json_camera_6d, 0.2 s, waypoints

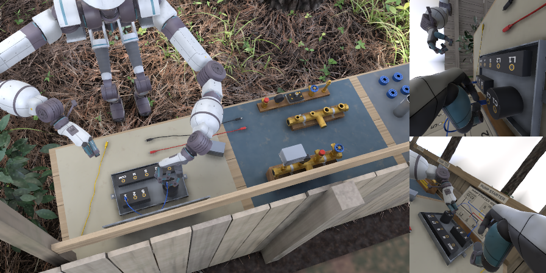R -478 74 1620, 28 70 65, 67 34 -66, 12, tips 24 35 133, 26 81 135, 9 55 93. L -170 217 1669, -16 96 21, 99 17 -1, 0, tips 24 -44 133, 28 -69 136, 9 -56 79. Base. Camera 1701, 6 -45 -89
{"right": {"position": [-0.478, 0.074, 1.620], "rotation": [0.685, -0.623, 0.377, 0.671, 0.340, -0.659], "gripper": 0.012, "thumb": [0.024, 0.035, 0.133], "index": [0.026, 0.081, 0.135], "middle": [0.009, 0.055, 0.093]}, "left": {"position": [-0.170, 0.217, 1.669], "rotation": [0.042, -0.206, 0.978, 0.986, 0.167, -0.007], "gripper": 0.000, "thumb": [0.024, -0.044, 0.133], "index": [0.028, -0.069, 0.136], "middle": [0.009, -0.056, 0.079]}, "base": [0.000, 0.000, 0.000]}

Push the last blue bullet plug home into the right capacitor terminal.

{"right": {"position": [-0.477, 0.074, 1.619], "rotation": [0.680, -0.625, 0.383, 0.676, 0.334, -0.656], "gripper": 0.013, "thumb": [0.024, 0.035, 0.133], "index": [0.026, 0.081, 0.135], "middle": [0.009, 0.055, 0.091]}, "left": {"position": [-0.171, 0.220, 1.674], "rotation": [0.041, -0.208, 0.977, 0.986, 0.166, -0.006], "gripper": 0.000, "thumb": [0.026, -0.050, 0.131], "index": [0.028, -0.065, 0.134], "middle": [0.009, -0.055, 0.079]}, "base": [0.000, 0.000, 0.000]}
